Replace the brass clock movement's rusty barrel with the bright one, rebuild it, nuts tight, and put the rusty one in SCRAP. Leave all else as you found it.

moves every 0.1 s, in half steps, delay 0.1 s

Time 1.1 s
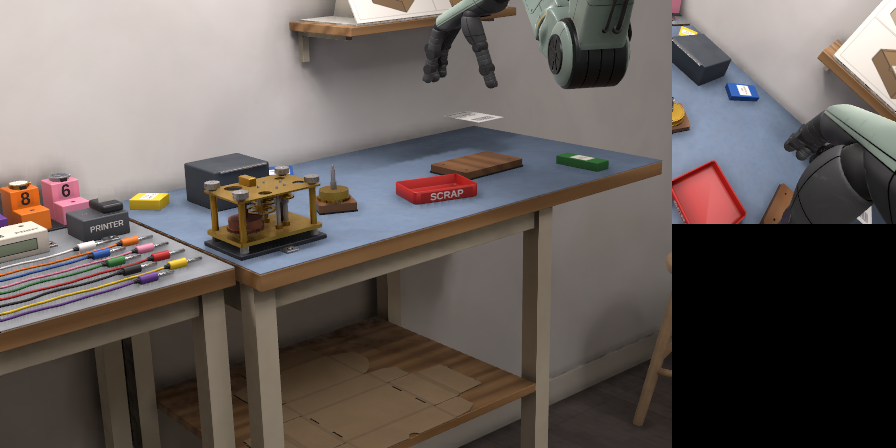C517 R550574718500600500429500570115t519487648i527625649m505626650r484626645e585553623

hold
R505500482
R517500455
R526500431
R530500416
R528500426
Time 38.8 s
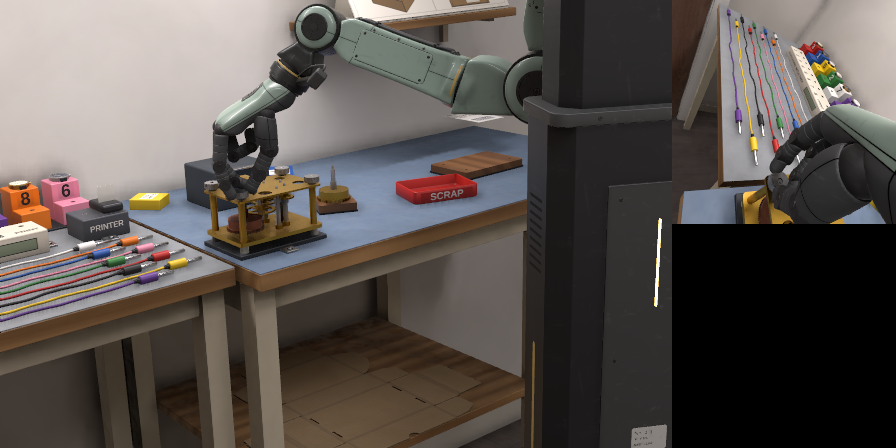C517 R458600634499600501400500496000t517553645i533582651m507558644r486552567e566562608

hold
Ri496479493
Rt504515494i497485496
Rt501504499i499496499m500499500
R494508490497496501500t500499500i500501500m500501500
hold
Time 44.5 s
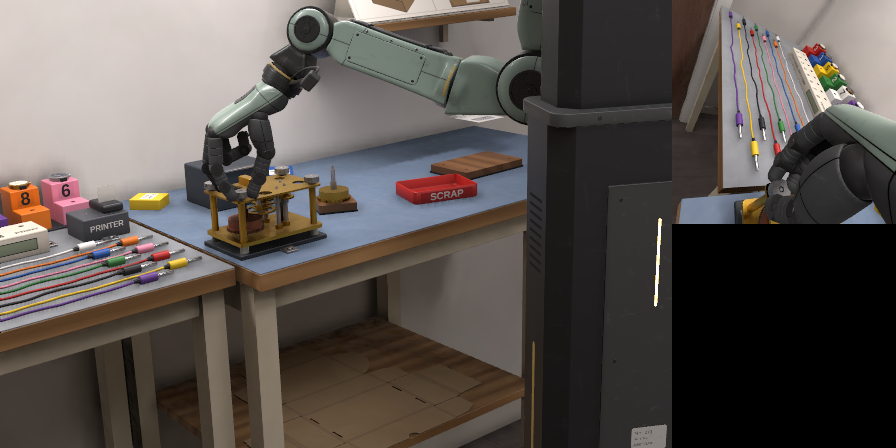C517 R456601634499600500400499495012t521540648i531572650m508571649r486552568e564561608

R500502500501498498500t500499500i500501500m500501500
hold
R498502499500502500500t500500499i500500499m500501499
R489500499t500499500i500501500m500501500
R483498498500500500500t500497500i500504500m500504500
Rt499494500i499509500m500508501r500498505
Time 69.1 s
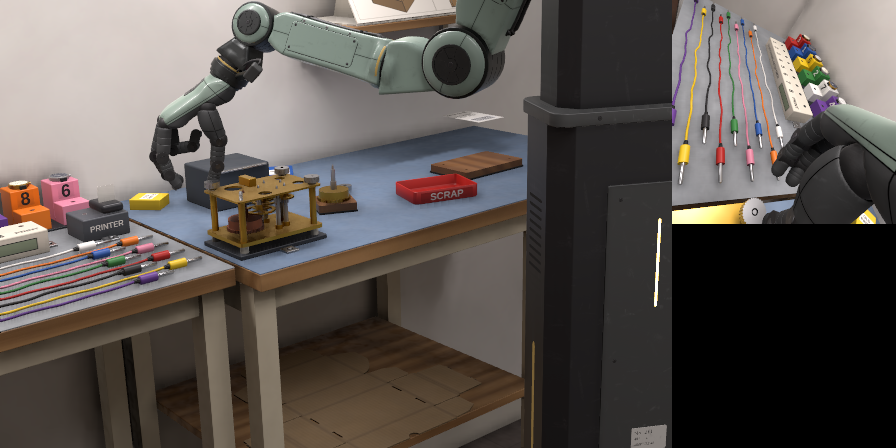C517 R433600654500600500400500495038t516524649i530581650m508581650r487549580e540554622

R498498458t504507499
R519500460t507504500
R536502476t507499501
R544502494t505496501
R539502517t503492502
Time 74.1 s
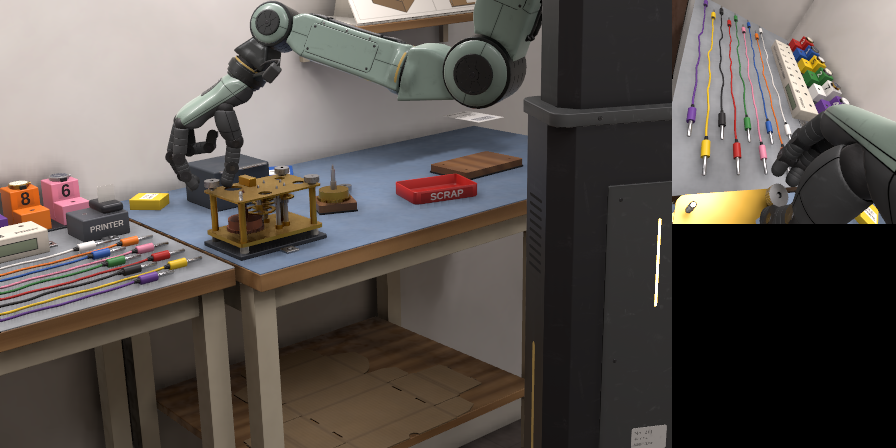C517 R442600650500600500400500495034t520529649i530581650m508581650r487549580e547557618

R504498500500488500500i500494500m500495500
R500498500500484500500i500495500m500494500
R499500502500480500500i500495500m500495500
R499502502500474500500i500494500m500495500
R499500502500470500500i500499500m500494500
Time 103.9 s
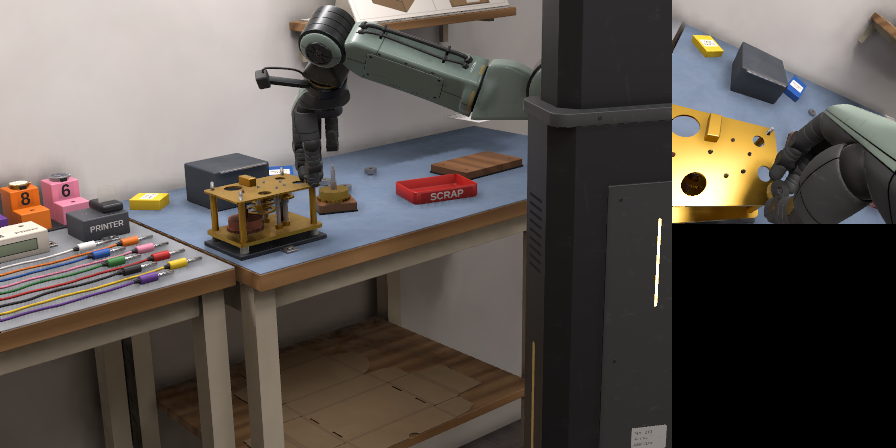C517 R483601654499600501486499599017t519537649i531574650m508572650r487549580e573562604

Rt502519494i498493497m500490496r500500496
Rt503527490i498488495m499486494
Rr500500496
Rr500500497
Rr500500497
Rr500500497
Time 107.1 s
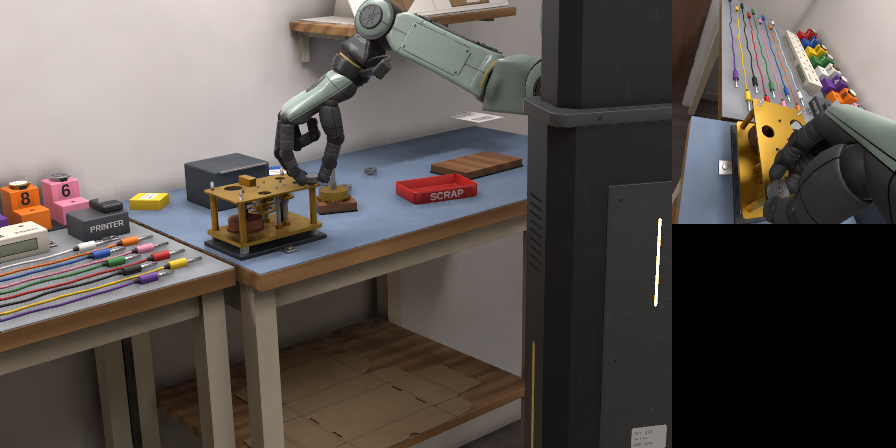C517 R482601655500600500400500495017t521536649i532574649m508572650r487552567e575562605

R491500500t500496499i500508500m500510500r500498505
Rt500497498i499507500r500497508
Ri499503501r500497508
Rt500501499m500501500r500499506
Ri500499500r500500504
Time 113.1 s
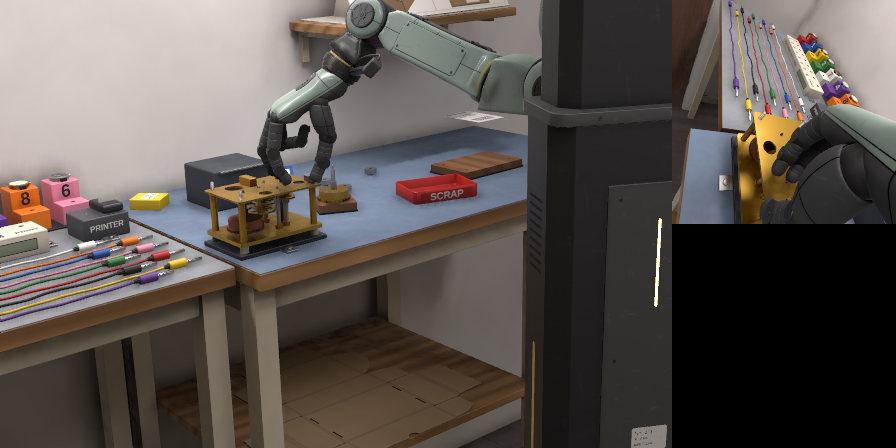C517 R479599651499600500400499495032t525533648i531581650m509588651r487549580e574562606

R475502537t491499500
R461500517t493503499m500499500
R458500493t497505499m500501500
R470500472t500504499
R487498461t502503499
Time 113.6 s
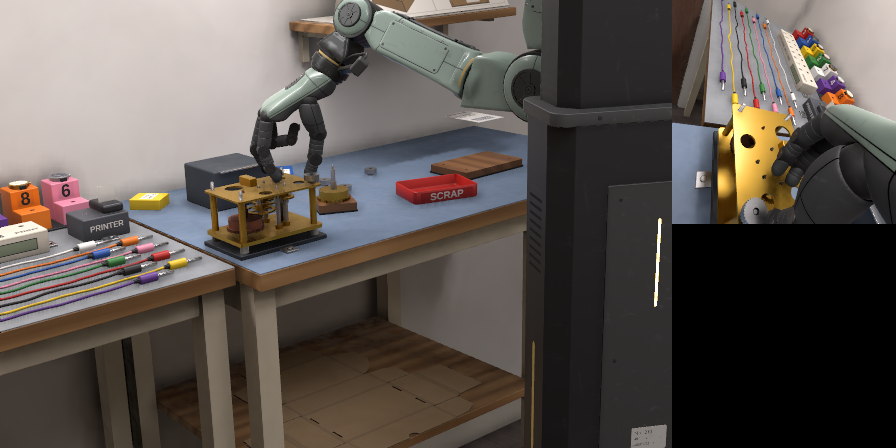C517 R473600658500600500400500495034t515528649i531581650m508581650r487549580e568562611

R509498459t504503500
R528500470t506500501
R541502488t504497501
R541502509t502494501
R532502529t499494501
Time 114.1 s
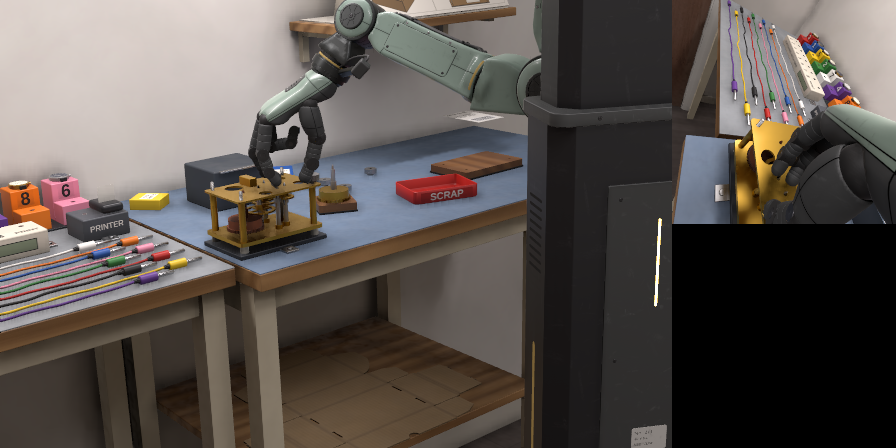C517 R476600650500600500400500495028t521535648i531581650m508582650r487549580e573562606

R513502539
R495504543t497499500m500492498
R476502532t497502499m500497499
R461500513
R461498492t500504499
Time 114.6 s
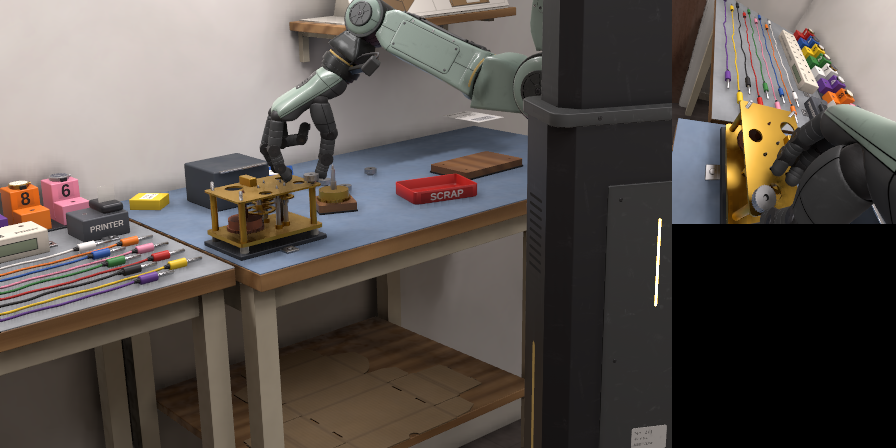C517 R478600658500600500400500495035t519527649i531581650m508581649r487549580e570562609

R471500473t501504500
R490500460
R511500458t503500501
R527500471t503497501
R538500489
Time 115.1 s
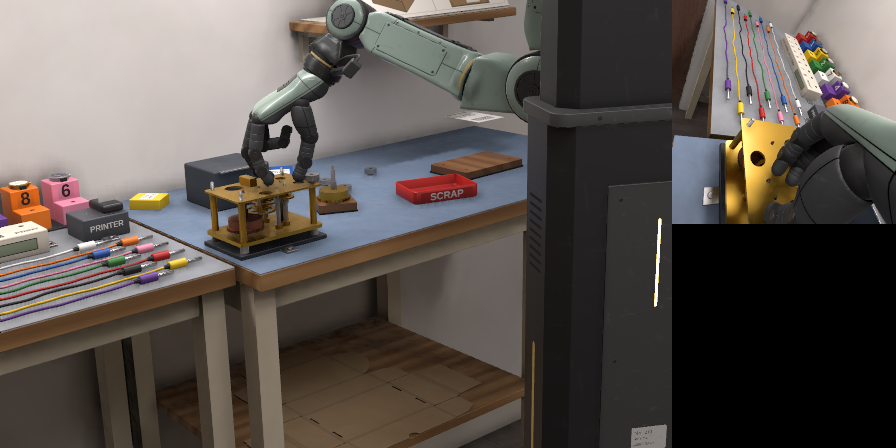C517 R472600651500600500400500495028t519534648i531581650m508581649r487549580e570562609

R540502510t500495501
R530502528
R524502531t497497500
R523506520m499492499
R517504507500498500500t498502500i500497500m500502500
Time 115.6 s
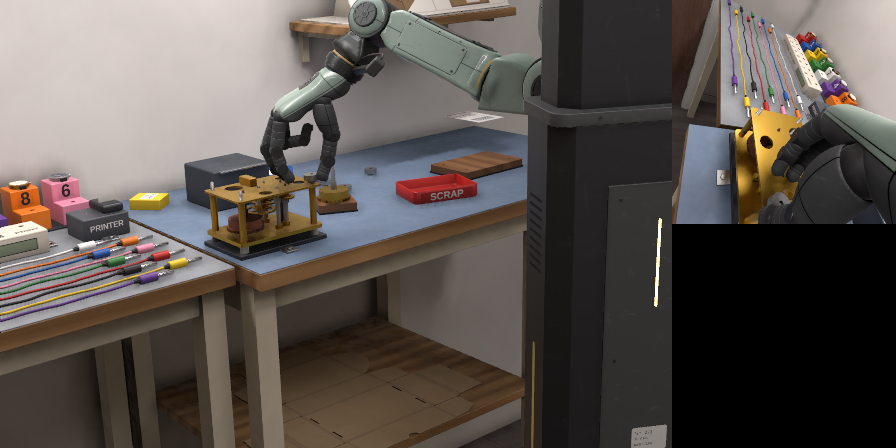C517 R481600654500600500400500495035t521529649i531581650m508584650r487549580e574562606

R509500500500492500500i500496500
R503500499500484500500t500501500i500496500
R497500501500480500500i500495500
R497500501501476498500i500496500
R499500502500472500500i500495500
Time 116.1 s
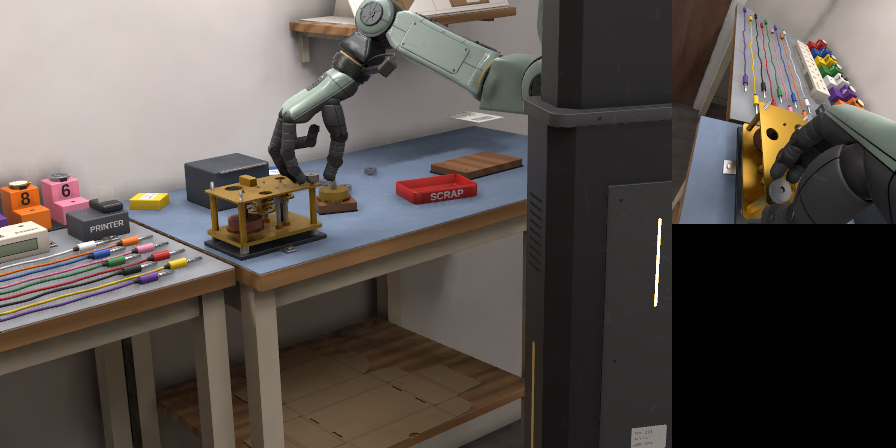C517 R483600654499600500401499484032t520530649i531577650m508586650r487549580e573562607

R500500500498470499500i500495500
R500498500500468500500i500495500
R500500500500476500500t500505499i499499499m500498499
R501500503500490500500t501512497i499497498m500494498r500500498
Rt502520494i498492496m499491497r500500496
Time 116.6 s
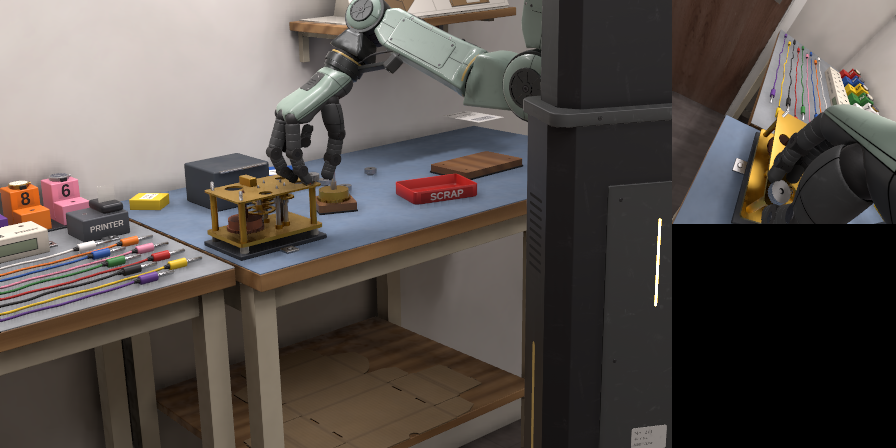C517 R483600654499600500409500459028t520531649i531571650m508585650r487549580e568562612

Rt502522493i498489496m499490497
Rt501514496i498490497m500495499r500500496
Rt501506498i499495498m500501500r500500499
R497500501500498500500t501498501i500499500m500503501r500500502
Ri500500499m500503501
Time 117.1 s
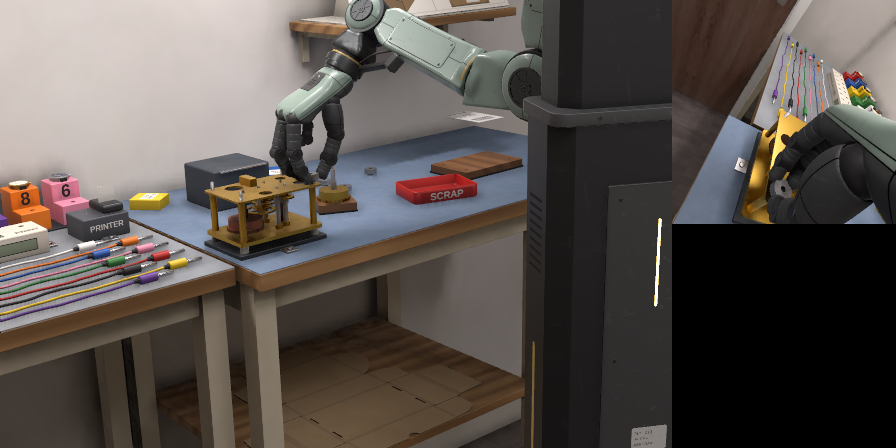C517 R483600654500600500409500458014t519541646i531572650m508577647r487549575e568562613

Rt501499500i500501500
R499500502500502500500i499500500
Ri500499500m500499500
R500500500500516500500m500498500
R500500500500546500500m500497500
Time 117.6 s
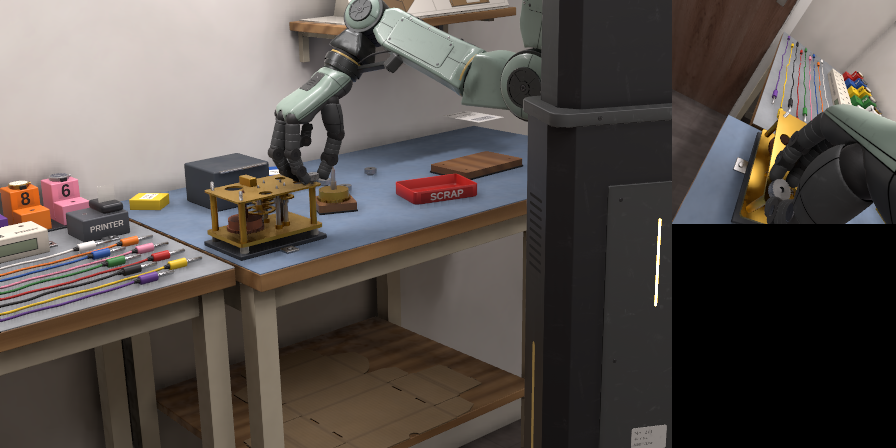C517 R483600655500600500409500458019t520538647i531574650m508580648r487549577e568561613

R501500498500566500500t499495502i500501501m501502502r500500503
R501498498500548500500m501500502
R501500498i500501500m500497501r500500502
Rm500495500
R499502502500502500500m500494500
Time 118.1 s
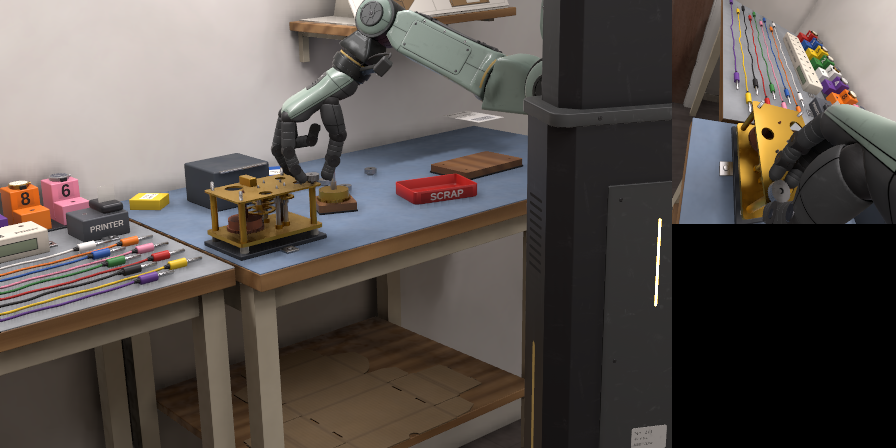C517 R483600654500600500400500494024t519533649i531574650m508578650r487549580e575562605

Rm500495500
R502500496500498500500m500495500
Rt500502500m500499500
R502500501500500500500t501510498i499496499m500496498r500500499
Rt502519495i498492498m499491496r500500496
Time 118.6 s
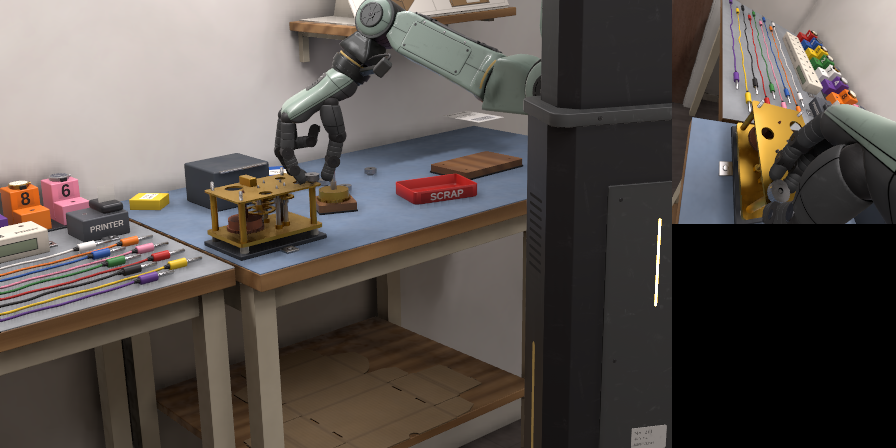C517 R483600654500600500400500494021t519533649i531575650m508573651r487549580e575562605

Rt502525492i498488496m499487494
Rt501516494i499492497m499491495r500500496
Rt501514496i499491497m500491496r500500497
Rr500500497
Rr500500497
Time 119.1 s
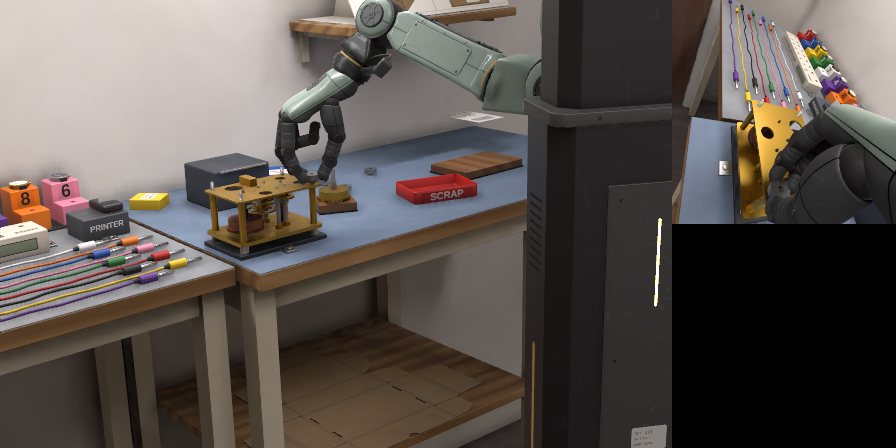C517 R483600655500600500400500495013t520540648i531572649m508571649r487549575e575562605

R501500498500496500500i499493498r500501497
R501500498500474500500t500513496m499492497r500501497
R500500500500444500500r500501497
R502492501500444500500t502515496i498492498m499491496r500501497
R502476501500472500500t502516495m500490496r500501498
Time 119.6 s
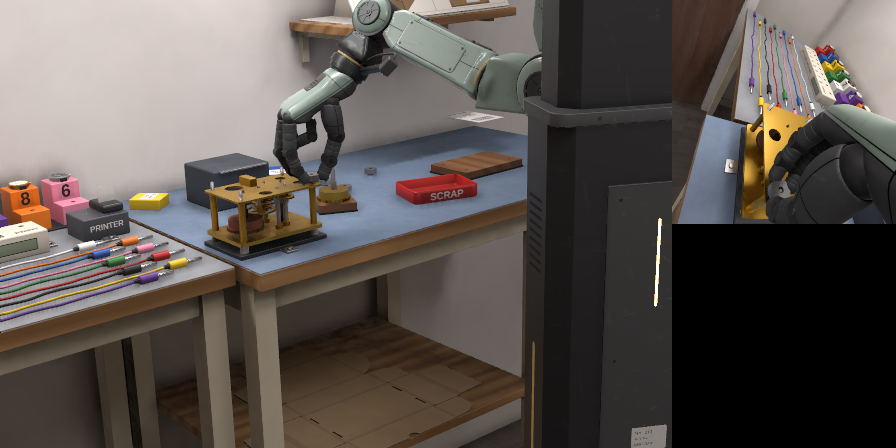C517 R483600654500600500404500474013t519539648i531572649m508571650r487550570e571562609

R500474500t502517495i498491497r500502499
R501484498t502516495
hold
R499500502
hold
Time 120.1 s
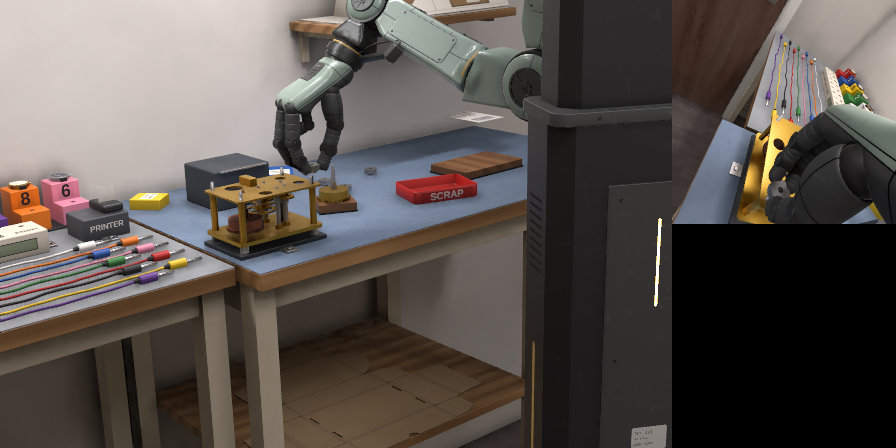C517 R483596654500600500408500462013t520539648i531572650m509571650r487552568e568562612

Rt501513496i499493498m499492497
R503498504t501510497i499495498m499493497r500500499
R508490523
R514486549
R526496582t501511497m500494497
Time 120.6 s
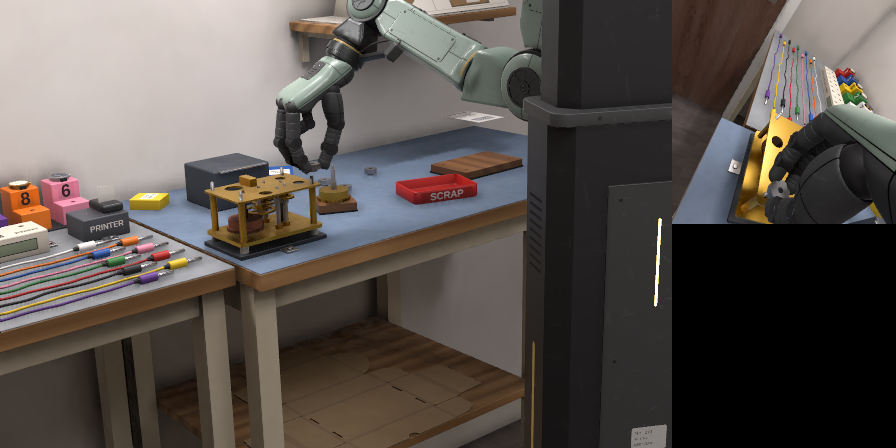C517 R484596657500600500408500462013t520539648i531572649m508571650r487552567e567561613

R538512605498502499500
R546522616t501512496i499494498
R549526618501504498500t501514496i499493498m500493497
R551530619503506499500t501516496i499492498m499492497
R549532618503506499500t501517495m499491496
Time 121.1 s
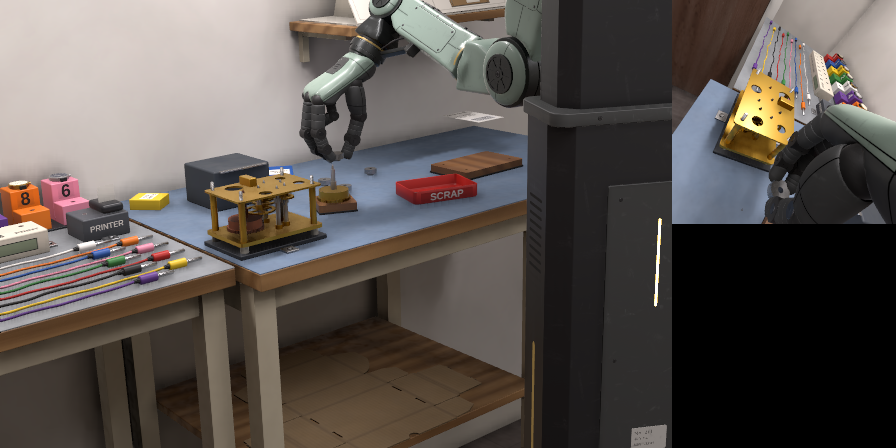C517 R494599685500600499407499464013t520539648i531572649m508571650r487552567e563558628

R549534618503508499500
R549536618503512499500i498492497
R547536615501516498500
R543534608501518498500
R539534599503518499500
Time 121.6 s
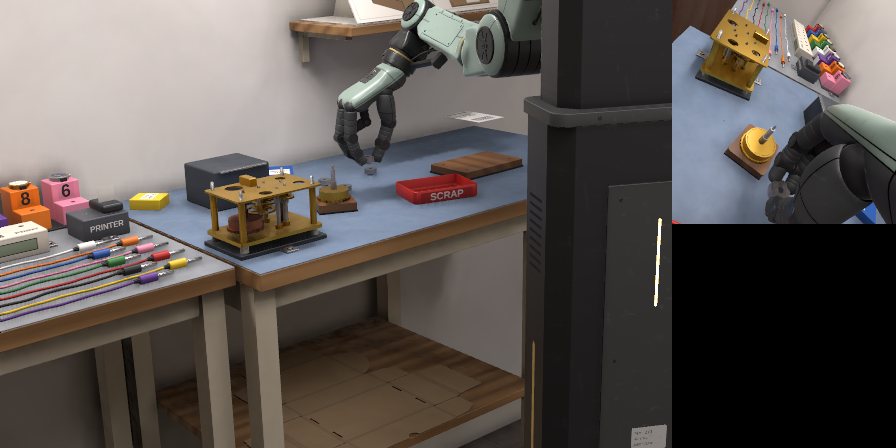C517 R508609717499600499404499473013t519539648i531572650m508571650r487552567e563550649

R534532587504520500500
R530528578503518499500
R526526569503516499500
R519526554503512499500
R511526534503508499500
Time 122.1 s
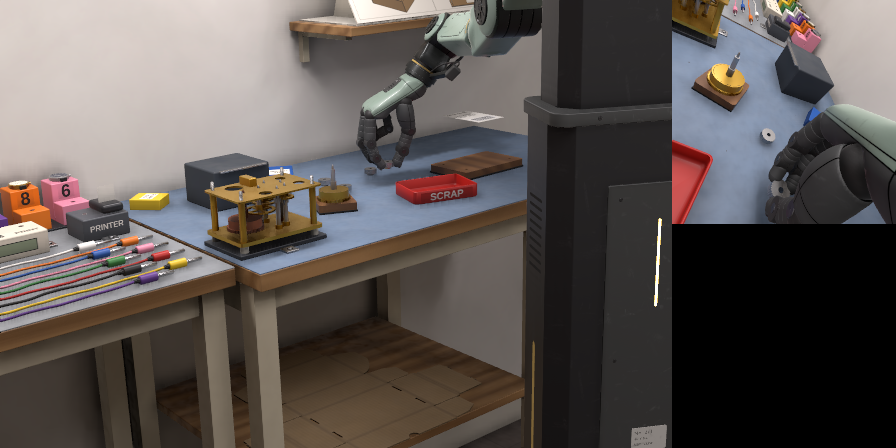C517 R517617741499600499401499489013t519539648i531572649m508571650r487552567e564538668

R503524515503504499500
R500524504
R500520500
R499510502
Rt501512496i499493498m500493497
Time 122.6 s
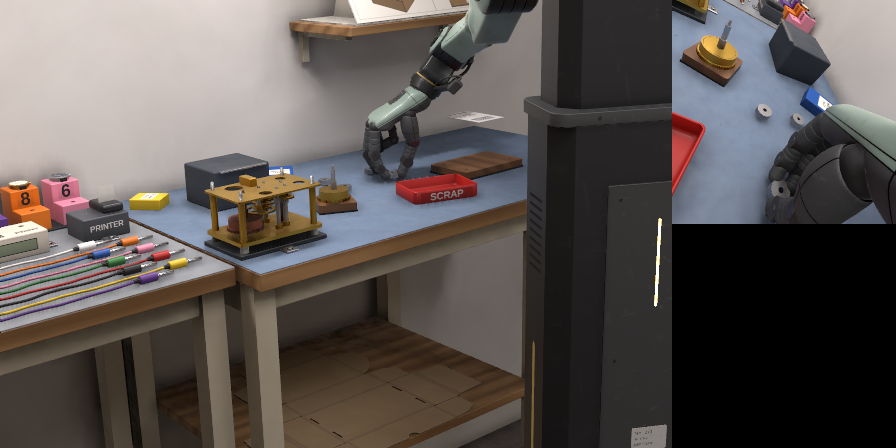C517 R519624745500600500400500493013t519539648i531572649m508571650r487552567e564530676

hold
Rt501514496
Rt501509497i499495498m500495498
Rt500502500i500499500m500499500
Rt500499500i500501500m500501500
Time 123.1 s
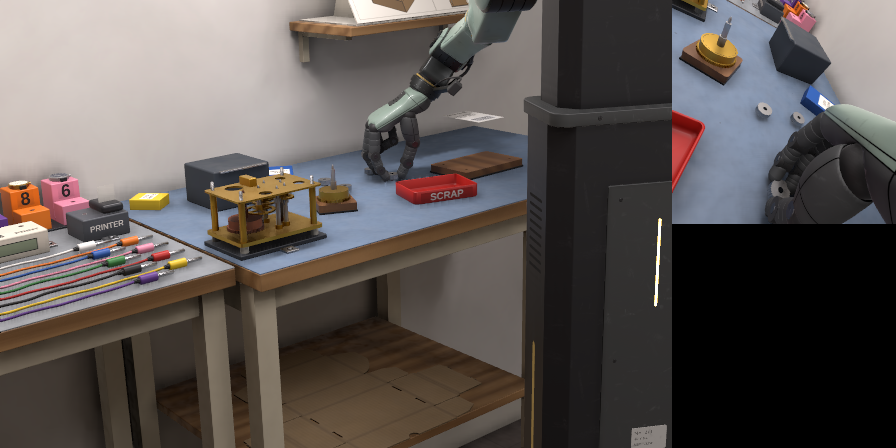C517 R519624745500600500400500493013t520539648i531572650m508571650r487552567e564530677

hold
R501502498i500501500m500501500
Rt500499500i500501500m500501500
Rt500496500i500504500m500504500
Rt500491500i499509500m500511500r500498505
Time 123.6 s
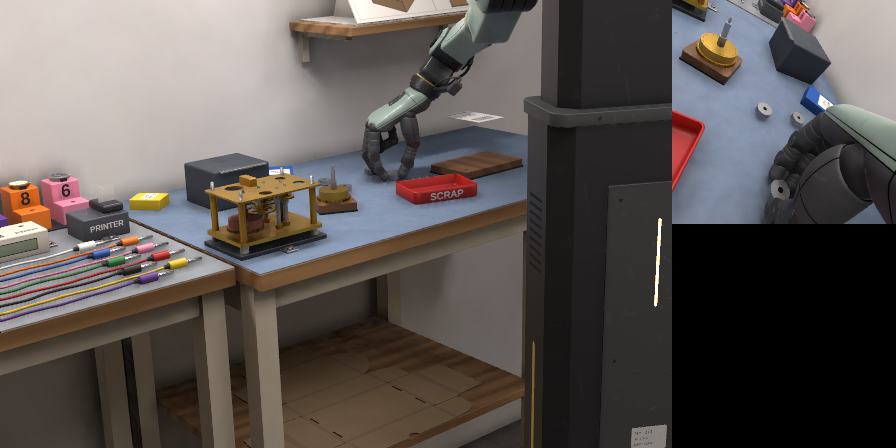C517 R519624745500600500400500493016t520537648i531573650m508572650r487552567e564530676

Rt500486501i500514500m500516500r500497507
Rt500484500i499516499m500517499r500498509
R500496500t500486500m500513499r500499507
R500482500t500490500i500502500m500502500r500499505
R496468495t500496500i500500501m500499501
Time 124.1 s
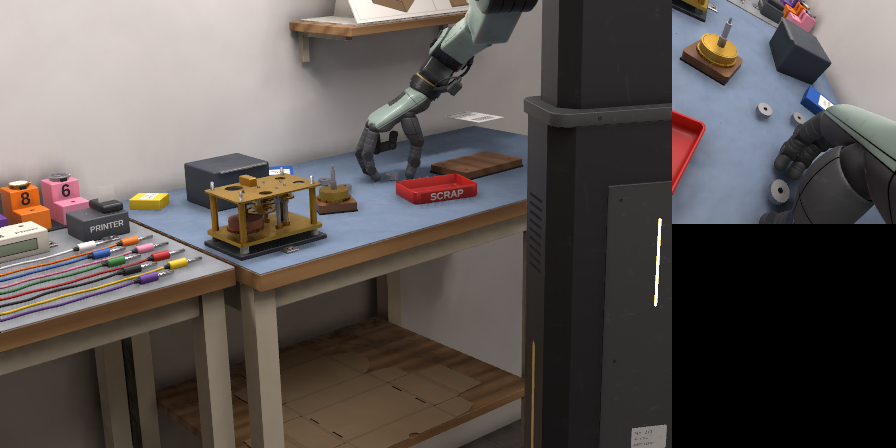C517 R519624745500600500400500493053t519520648i530592649m508593649r487549576e564530676

R485466482t500498501i500503501m500501501r500500502
R471472466t500496500i500507500m500506500
R457478449t500493500i500509500m500510500
R448480437t500491500i500510500m500511500
R444478431500504500500t500490500i500511500m500511500
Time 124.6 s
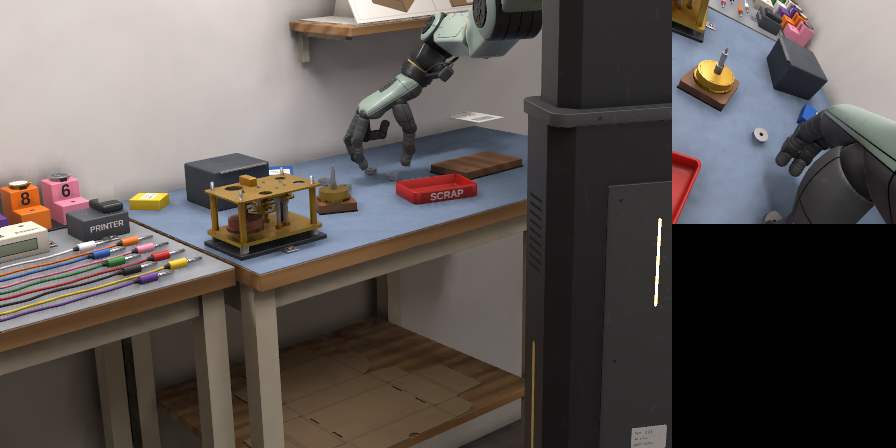C517 R513616738500600500400500493066t519512648i531598650m508598650r487549580e563541664

R442472427500508500500t500489500i500511500m500510500
R439470423500512500500t500489500i500511500m500510500
R439466421497518501500t500489500i500510500m500511500
R440464419497524501500t500490499i500510500m500511500
R438458414500530500500t501492499i500505501m500510500
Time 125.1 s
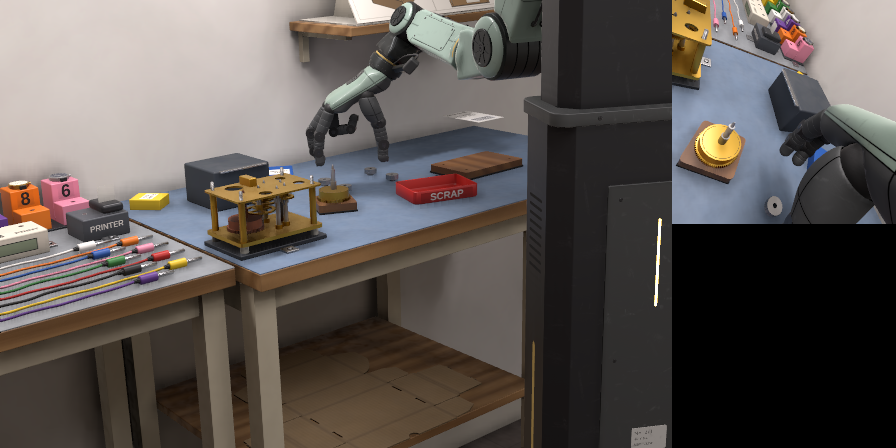C517 R497608718500600500400500503102t519495649i531616650m508615650r487549580e561553643

R433454406500536500500i500505500
R432458399499538502500i500503499
R436466396499538502500
R440476397499536502500
R446484399499534502500
